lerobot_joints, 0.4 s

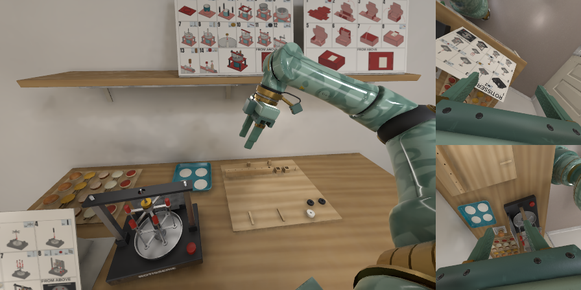R joints 104 65 -79 107 147 -113 14, 419 -276 1313, 11 30 -95, -94 34 0, 58. L joints 118 58 -94 41 145 -148 43, 449 600 1352, 0 0 -100, -1 100 0, 110. Torso joints 487. Base. Head -25 34. Camera 107 -37 1544, 76 -35 -55, -42 -91 0
{"right_j1.pos": 104.5, "right_j2.pos": 64.6, "right_j3.pos": -78.8, "right_j4.pos": 107.4, "right_j5.pos": 147.2, "right_j6.pos": -112.8, "right_j7.pos": 13.6, "right_grip.pos": 52, "left_j1.pos": 118.3, "left_j2.pos": 57.6, "left_j3.pos": -93.6, "left_j4.pos": 41.0, "left_j5.pos": 145.0, "left_j6.pos": -148.3, "left_j7.pos": 42.7, "left_grip.pos": 100, "t1.pos": 486.7, "forward.pos": 0.0, "left.pos": 0.0, "turn_left.pos": 0.0, "pan.pos": -24.7, "tilt.pos": 33.5}

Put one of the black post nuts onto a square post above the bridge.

{"right_j1.pos": 100.2, "right_j2.pos": 78.1, "right_j3.pos": -80.6, "right_j4.pos": 113.0, "right_j5.pos": 138.8, "right_j6.pos": -110.3, "right_j7.pos": 18.2, "right_grip.pos": 45, "left_j1.pos": 118.3, "left_j2.pos": 57.6, "left_j3.pos": -93.6, "left_j4.pos": 41.1, "left_j5.pos": 145.0, "left_j6.pos": -148.3, "left_j7.pos": 42.8, "left_grip.pos": 100, "t1.pos": 486.7, "forward.pos": 0.0, "left.pos": 0.0, "turn_left.pos": 0.0, "pan.pos": -24.7, "tilt.pos": 33.5}
